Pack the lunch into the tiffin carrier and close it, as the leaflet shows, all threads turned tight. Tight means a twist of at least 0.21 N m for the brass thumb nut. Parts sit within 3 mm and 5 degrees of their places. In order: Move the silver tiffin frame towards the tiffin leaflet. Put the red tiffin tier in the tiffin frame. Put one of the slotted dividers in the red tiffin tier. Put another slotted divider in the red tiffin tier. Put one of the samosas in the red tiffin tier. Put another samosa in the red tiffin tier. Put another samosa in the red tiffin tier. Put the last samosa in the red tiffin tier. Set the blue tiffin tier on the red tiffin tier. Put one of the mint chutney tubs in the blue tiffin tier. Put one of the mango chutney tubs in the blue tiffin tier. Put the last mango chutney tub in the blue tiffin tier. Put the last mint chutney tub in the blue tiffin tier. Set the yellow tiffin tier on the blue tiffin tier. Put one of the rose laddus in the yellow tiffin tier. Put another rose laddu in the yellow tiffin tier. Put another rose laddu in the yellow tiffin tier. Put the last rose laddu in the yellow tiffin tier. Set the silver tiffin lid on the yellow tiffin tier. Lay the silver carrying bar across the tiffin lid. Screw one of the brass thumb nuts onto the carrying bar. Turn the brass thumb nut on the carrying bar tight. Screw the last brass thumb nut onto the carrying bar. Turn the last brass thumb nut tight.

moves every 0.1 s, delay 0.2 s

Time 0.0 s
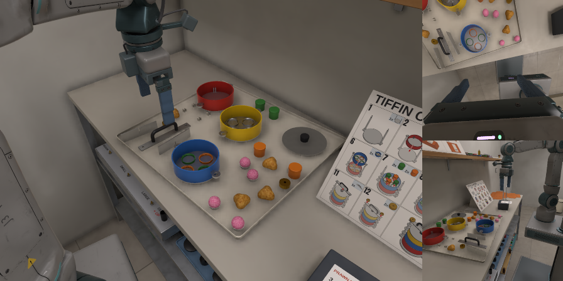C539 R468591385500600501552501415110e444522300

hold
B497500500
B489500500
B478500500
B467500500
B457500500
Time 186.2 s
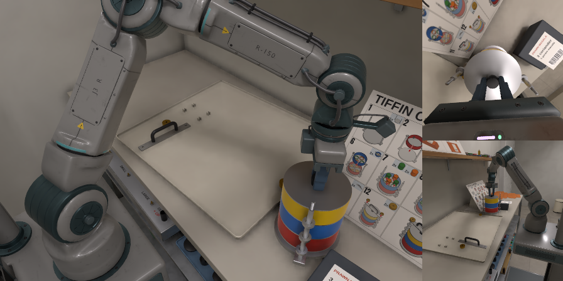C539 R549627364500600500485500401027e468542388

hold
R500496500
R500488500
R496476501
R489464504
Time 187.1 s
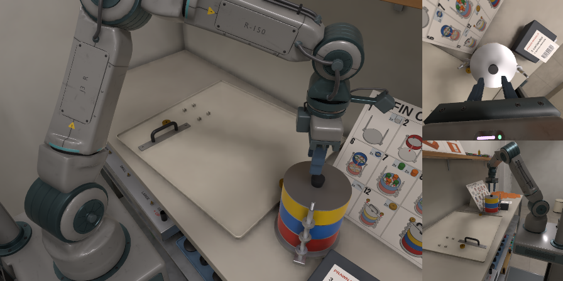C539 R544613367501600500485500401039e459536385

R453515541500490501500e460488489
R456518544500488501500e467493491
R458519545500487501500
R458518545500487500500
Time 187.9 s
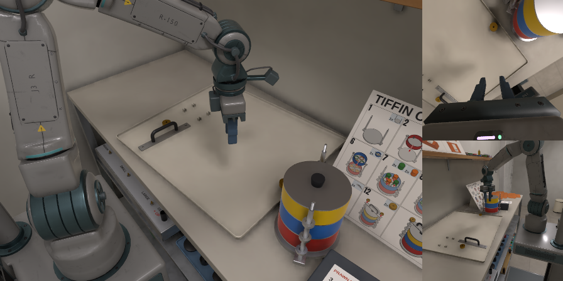C539 R504624401501600500515500401031e427527377

R459518545501488500500e483506512
R458518545501488500500e483507515
R458518545500487500500e483510517
R459518545500487500500e483512519
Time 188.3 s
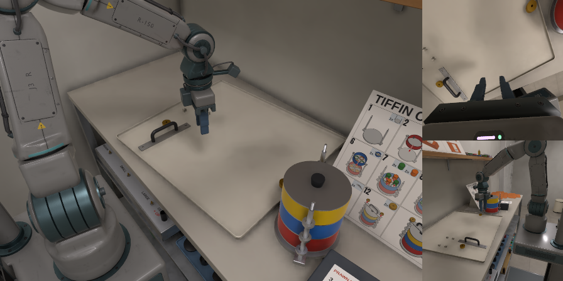C539 R485632421501600500533500406031e419530382

R459518545501487500500e483513520
R460518545501487501500e483514521
R464516540501489501500
R471512532500491500500
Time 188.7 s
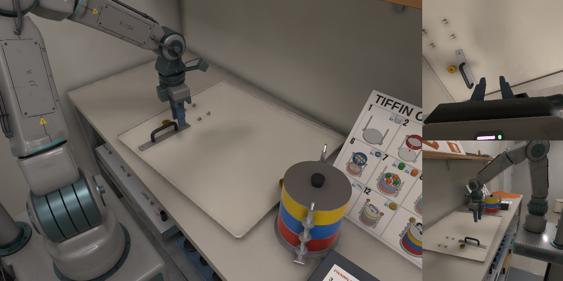C539 R467640440501600500551500414031e411534390

R480508521500494500500
R488505513501496500500
R495502507
hold
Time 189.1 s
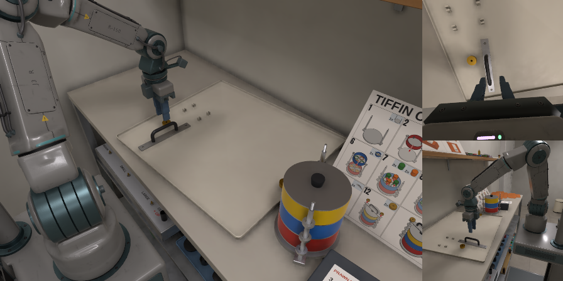C539 R453646454501600500562499422031e406540397

hold
hold
hold
R500506500
R501513500
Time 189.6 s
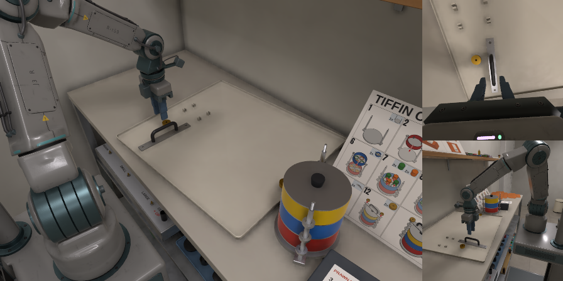C539 R452646456501600501563500423031e405540397

R501520499
R501524499500500501500
R501524500500499501500e500512515
R501522500e499512514
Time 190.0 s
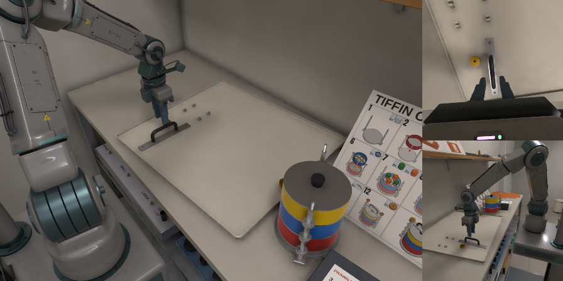C539 R452652456501600501563500423031e406542400

R500516500e500508509
R500509500500500500500e501504506
R500504500e501502503
hold
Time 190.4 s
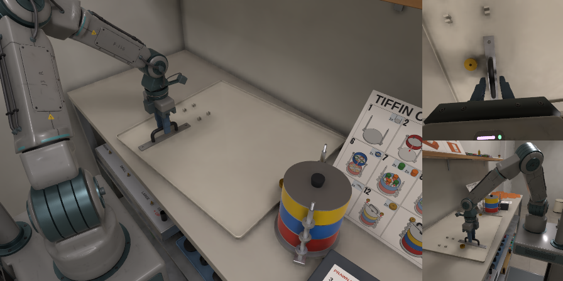C539 R452661456500600501564501423031e406547405

hold
R500499499500500500470
R500500500
hold
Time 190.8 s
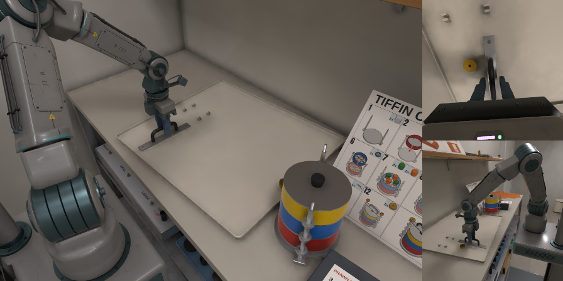C539 R452662456500600500564501423031e406547406

hold
hold
hold
R506497495500499500500
R512493488500498500500
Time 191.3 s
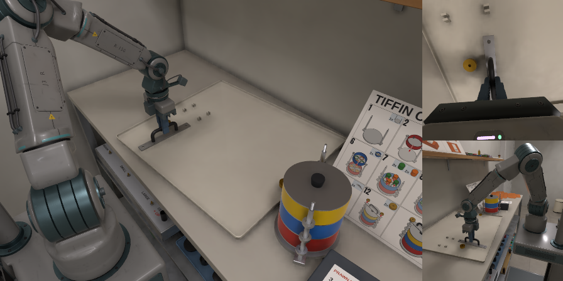C539 R452662456500600500564500423011e406547406

R522486478500497500500
R531480470500496500500
R538477464500494500500
R541475460500494500500e521481477
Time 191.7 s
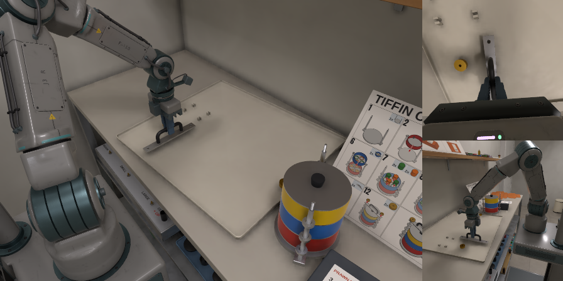C539 R459658449500600500567500425011e409544403

R541474459499494500500
R541474459499494499500
R542475459499494499500
R542475459500493500500
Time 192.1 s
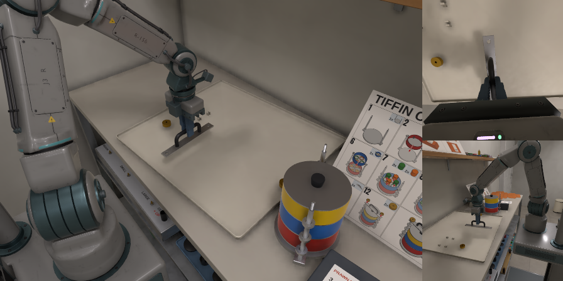C539 R477647432500600500573500432011e419535393

R542474460500493500500e519490479
R542474460499494499500
R542474460499494499500
R542474459500494500500
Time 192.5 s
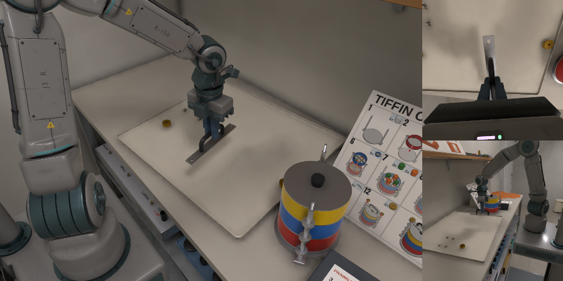C539 R496636415501600500580500439011e429529382

R542474459500494500500
R542475460499494499500e517501496
R542475460499494499500e518503501
R542474460500494500500e522504502
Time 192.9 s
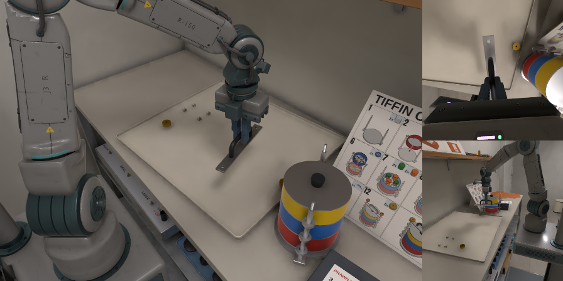C539 R514625397501600500585499447011e437527375

R542474459500494500500e525506503
R542475459499494499500e528507503
R542475461499494499500e531509502
R539477462500494499500e533510501
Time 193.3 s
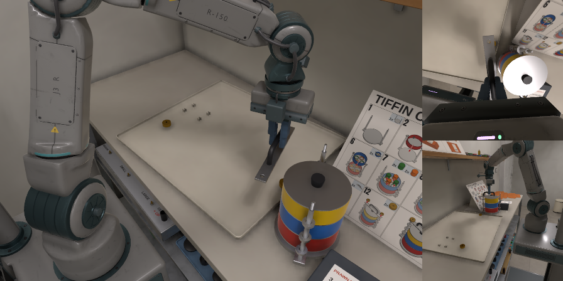C539 R533613380501600500589499455011e446529376

R531490470500495500500
R521502480500497500500
R510508491
R503508497
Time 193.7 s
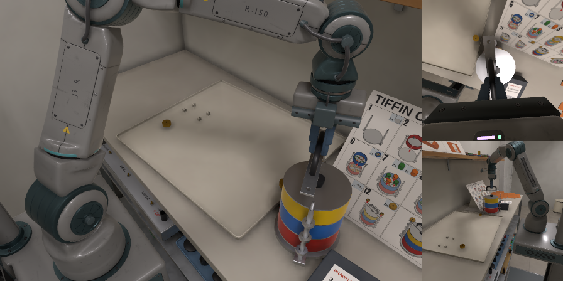C539 R548607365501600499593498463011e460533377

R499505500499500499500
hold
hold
hold
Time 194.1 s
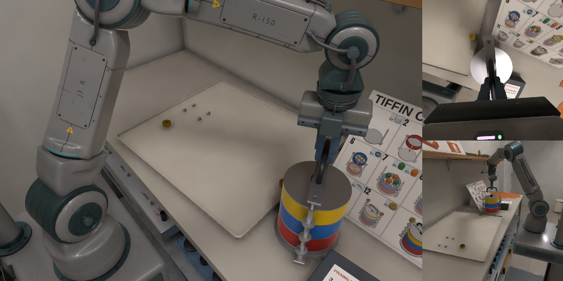C539 R550610364502600499593497463011e463535377

R500503500501500500500
R500506500502500501500
R500507500
R500506500
R499505500
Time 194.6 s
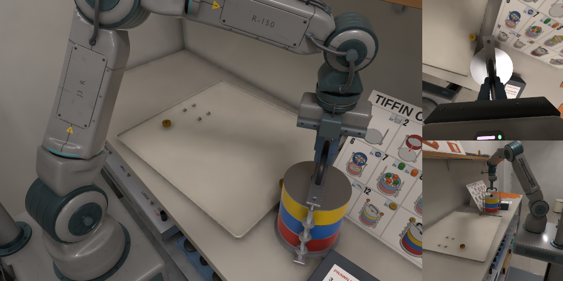C539 R550611364502600500593498463011e463535377

R499504500
hold
hold
hold
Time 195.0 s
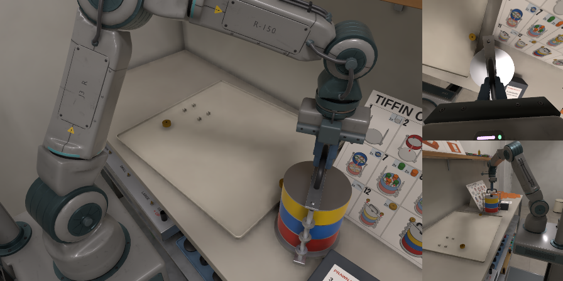C539 R549613364501600500593499463011e464535377

R500504500
R500508500
R500509500
R500507500
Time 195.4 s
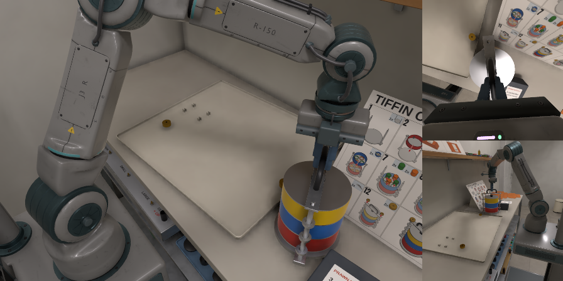C539 R549615364501600500593499463011e464535377

R500503500500500499500
hold
hold
R501501500500500500513
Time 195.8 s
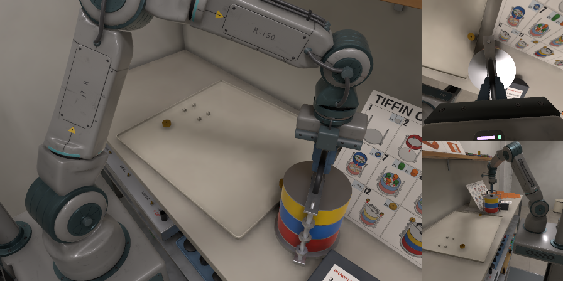C539 R549617364502600500593498463011e464536378

hold
R500501500
hold
R500498500
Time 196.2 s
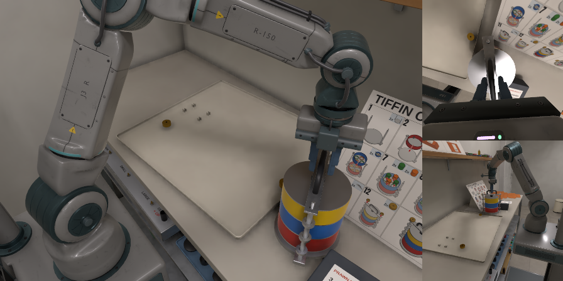C539 R550617364502600500593498463024e464536378

R500492500
R500483500
R499468500e493496496
R496458504500498500500e489494494
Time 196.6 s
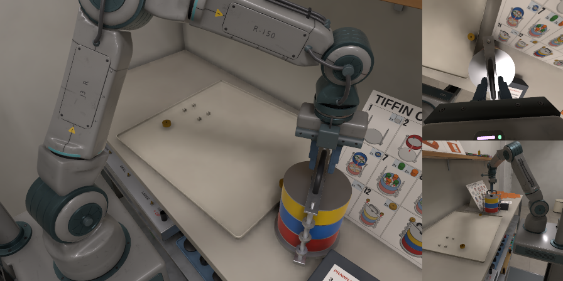C539 R550615364502600500593498463024e464535378

R484465518500493501500e479489492
R471481531500488501520e469485490
R464502540500485500500e466486490
R462518543500483500500
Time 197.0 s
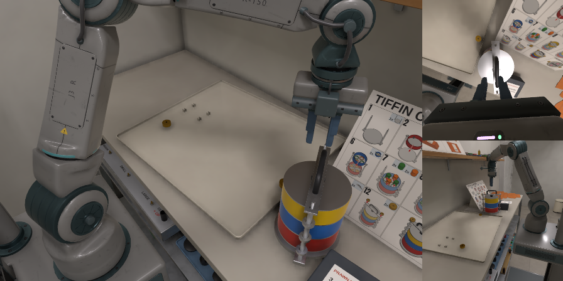C539 R545600369502600500595498470024e458532375

R462525543500483501500
R462526543500483501500
R462526543500483500500
R462525543500484500500
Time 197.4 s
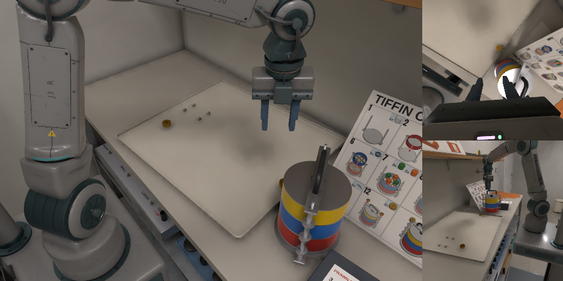C539 R528608387501600500600499494044e445527370

R462525542500484501500
R462526542500484501500e490501508
R462526543500483500500e490502512
R462525543500483500500e491503515
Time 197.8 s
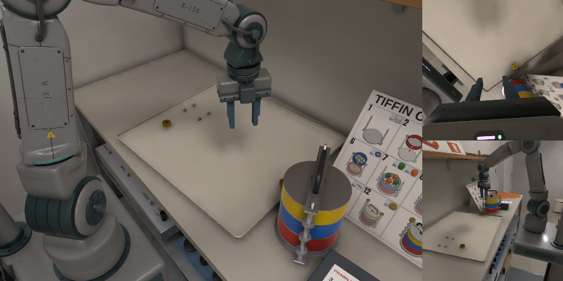C539 R511619405501600500598499519044e439525368

R462525543501484500500e492504518
R462525543501484501500
R462525543500483501500
R463525543500484500500
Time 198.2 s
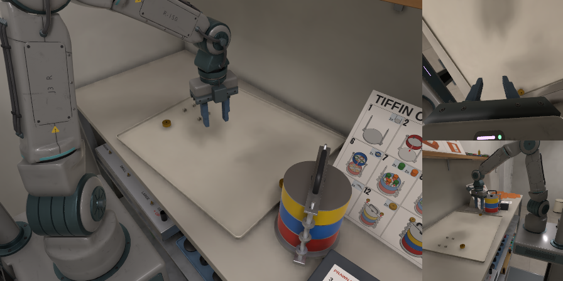C539 R494630424501600500591499542044e435527374

R462525543501484500500
R462525543501483500500e489513528
R462525542501483500500e488515530
R462525543500484501500e489517530
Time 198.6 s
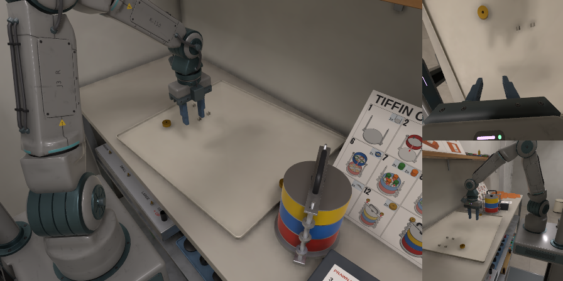C539 R477641443501600501577499564044e432531385

R463525542500484501500e490519529
R465524540501485500500e490519527
R471519533501487500500e491516522
R478514524501490500500
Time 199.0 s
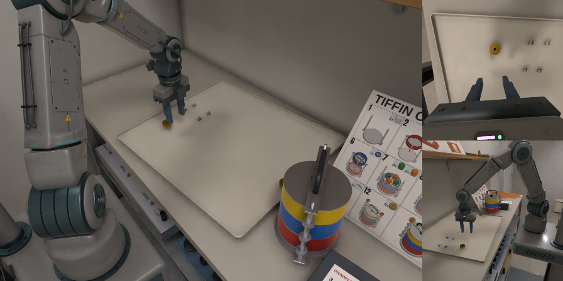C539 R461653461500600500559500581044e427538399

R487509515501494500500
R492505508500497500500
R497501503
R500500501
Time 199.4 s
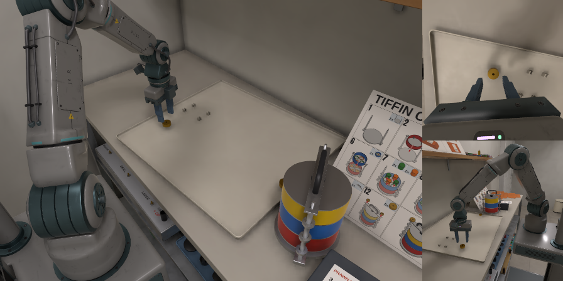C539 R452658470500600501548499587044e423544406

hold
R500500500
R500501500
R500506500
R501511500
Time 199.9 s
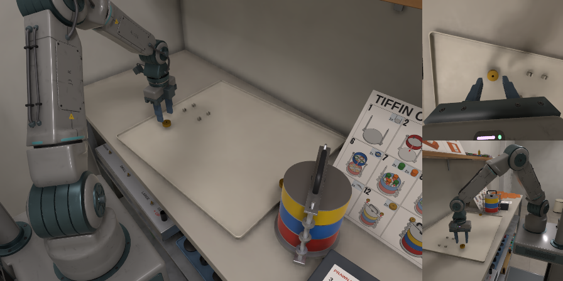C539 R452658471500600501548499588044e423545407

R501516500
R500518500500500501500
R500514500
R501508500
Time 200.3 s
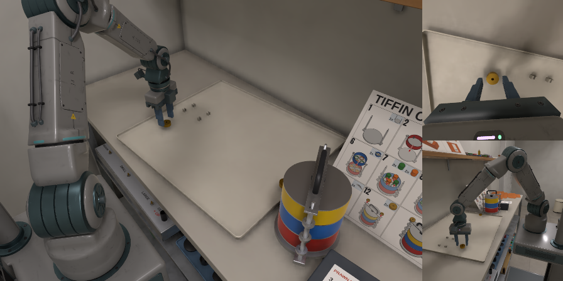C539 R452664471500600501548500588044e424547409

R500504500
hold
hold
R500499500501500500494
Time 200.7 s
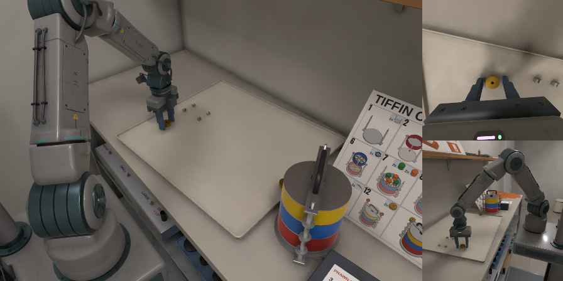C539 R452667471499600501548500588044e425549412

hold
R500500500500500500500
R500500500500500500494
hold
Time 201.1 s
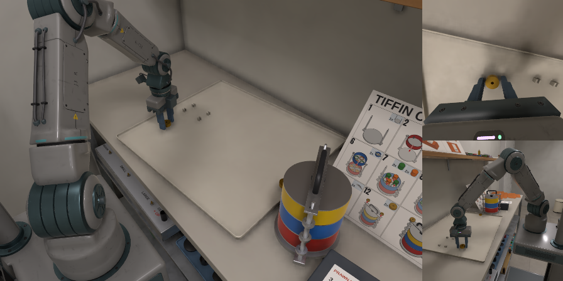C539 R452667471499600501548499588038e425548411

R500500499500500500494
hold
R500500500500500500494
hold
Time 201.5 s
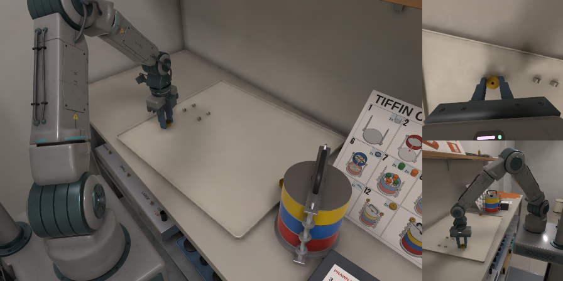C539 R452667471499600501548499588028e425549411

hold
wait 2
R504497494
R509493486
R516487474
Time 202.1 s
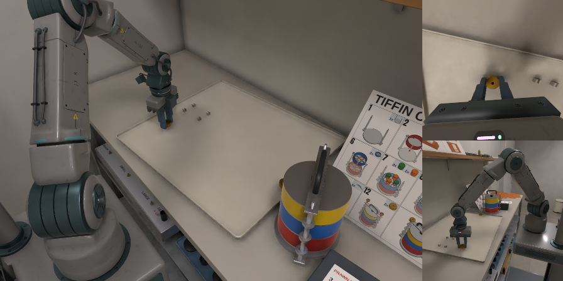C539 R452667471499600501548499588027e425548411

R521482464e507480476
R526478456
R528476451499500500500
R530475449
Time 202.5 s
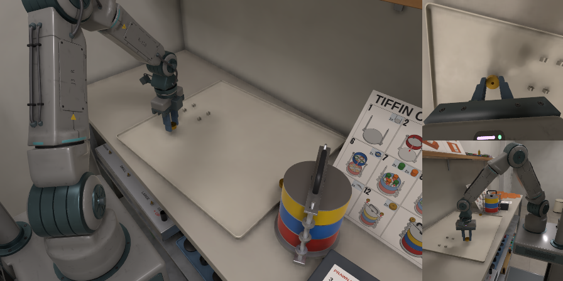C539 R460661458499600502548499588027e428542404

R530475449
R529476450
R529476450e505484462
R529476450
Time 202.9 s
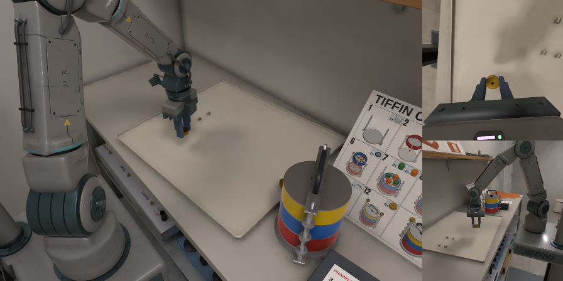C539 R473650437499600502548499588027e433532387

R529476450
R530476450
R530475450
R530475450
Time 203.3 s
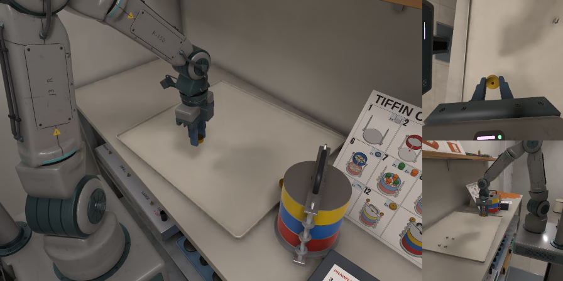C539 R486640415499600502548499588027e436526370

R530476450
R530476451
R530475451
R530475450
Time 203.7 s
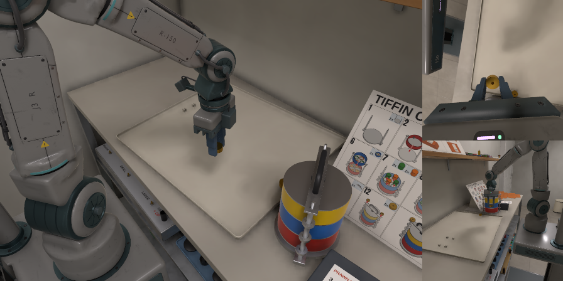C539 R499629394499600502548499588027e437523355

R530476450
R530476451
R531476451
R533478452
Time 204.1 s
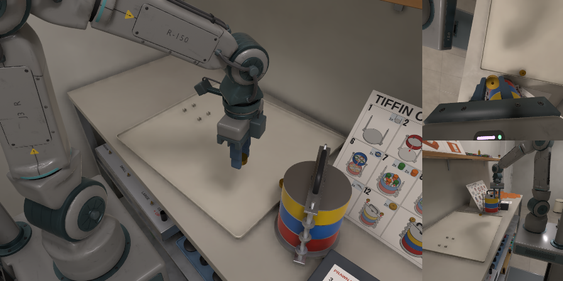C539 R512619372500600501548499588027e436522347

R537481455e523505527
R544486462
R547493471
R539506480
